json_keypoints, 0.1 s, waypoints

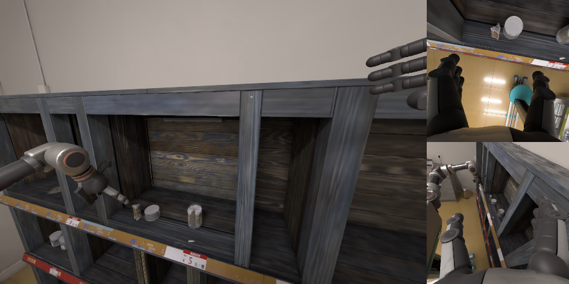R 394 -104 594, 27 92 -29, 94 -18 29, 126, tips 0 -75 145, 23 74 147, 0 74 147, -23 74 147. L 439 609 209, 41 8 -91, 20 -98 0, 126, tips 0 76 145, 23 -74 147, 0 -74 147, -23 -74 147. Base. Head 23 13. Camera 136 36 562, 90 37 -23, 38 -92 0
{"right": {"points": [361.5, -213.9, 629.3, 325.2, -90.5, 572.7, 462.5, -117.2, 615.1], "thumb": [0.0, -75.3, 145.1], "index": [23.0, 73.6, 146.7], "middle": [0.0, 73.6, 146.7], "ring": [-23.0, 73.6, 146.7]}, "left": {"points": [389.4, 599.2, 318.2, 453.7, 537.7, 209.5, 424.3, 680.8, 209.2], "thumb": [0.0, 75.7, 144.9], "index": [23.0, -74.1, 146.5], "middle": [0.0, -74.1, 146.5], "ring": [-23.0, -74.1, 146.5]}, "base": [0.0, 0.0, 0.000], "head": [0.394, 0.230]}

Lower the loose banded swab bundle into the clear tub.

{"right": {"points": [361.2, -214.1, 629.7, 325.0, -90.8, 573.1, 462.2, -117.6, 615.6]}, "left": {"points": [394.2, 601.1, 315.1, 458.5, 539.6, 206.4, 429.1, 682.7, 206.2], "thumb": [0.0, 73.2, 144.9], "index": [23.0, -71.6, 146.5], "middle": [0.0, -71.6, 146.5], "ring": [-23.0, -71.6, 146.5]}, "base": [0.3, 0.1, 0.000]}
